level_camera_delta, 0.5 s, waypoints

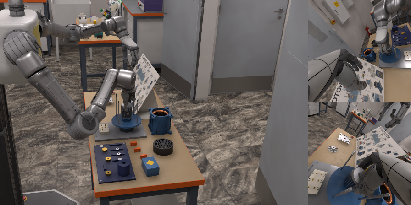R -115 816 1662, -1 100 0, 10 0 99, 50, tips 13 17 134, 27 83 136, 7 83 135, -11 47 60. L -119 657 1911, 0 100 -1, -78 1 63, 42, tips 14 -22 135, 25 -80 135, 7 -79 135, -11 -43 71. Base. Camera 963, 2 43 90, 100 -4 0

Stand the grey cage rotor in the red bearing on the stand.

R498506498500499501504t500499500i500502500m500502500r500499500 L500500500500501500499t500500500i500500500m500499500r500500500 B500500500
